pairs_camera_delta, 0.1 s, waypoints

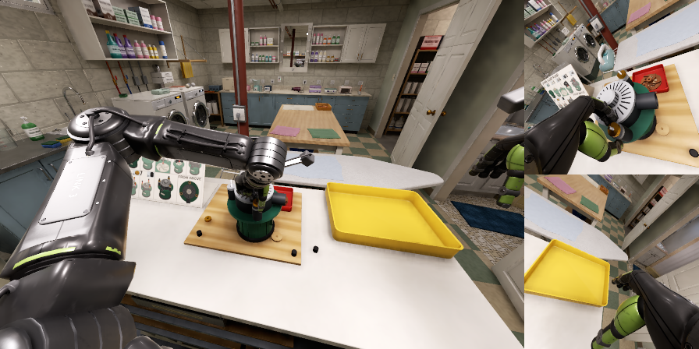R 470 21 360, 0 84 54, 50 -47 73, 96, tips 15 -12 123, 21 106 124, 4 106 125, -13 107 122, -28 104 102. L -14 80 508, 0 84 54, 35 51 -79, 33, tips 15 -23 125, 24 -71 125, 6 -71 125, -10 -41 66, -21 -39 60. Base. Camera 1424, 0 -84 -55

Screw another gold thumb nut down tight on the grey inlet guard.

R: position x=+0 y=+0 z=-1 | L: position x=+0 y=+1 z=+0 rotation rx=-0.1 ry=-23.3 rz=-14.6 grip=+1 thumb thumb_x=+0 thumb_y=+0 thumb_z=+0 index index_x=+0 index_y=+0 index_z=+0 middle middle_x=+1 middle_y=-1 middle_z=+0 ring ring_x=+0 ring_y=+0 ring_z=-2 little little_x=+0 little_y=+0 little_z=+0 | base forward=+0 left=+0 turn_left=+0.0
